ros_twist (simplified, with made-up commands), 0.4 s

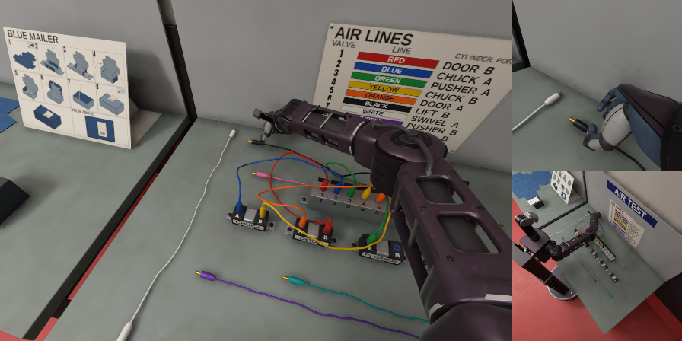R 693 -22 40, 8 43 -90, 99 -17 1, 15, tips 14 20 91, 14 59 91, 6 36 63, -9 33 56, -18 33 50. Base. Head 0 50. Camera 129 -2 538, 64 0 -77, 0 -100 0

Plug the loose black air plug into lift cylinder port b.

twist: {linear: {x: -0.002, y: 0.010, z: -0.021}, angular: {x: -0.03, y: 0.00, z: -0.03}}
gripper: {position: 0.015}
thumb: {thumb_x: 0.000, thumb_y: 0.000, thumb_z: 0.000}
index: {index_x: 0.000, index_y: 0.000, index_z: 0.000}
middle: {middle_x: 0.000, middle_y: 0.000, middle_z: 0.000}
ring: {ring_x: 0.000, ring_y: 0.000, ring_z: 0.000}
little: {little_x: 0.000, little_y: 0.000, little_z: 0.000}
cmd_vel: {linear: {x: 0.000, y: 0.000}, angular: {z: 0.000}}
head: {pan: 0.00, tilt: 0.00}
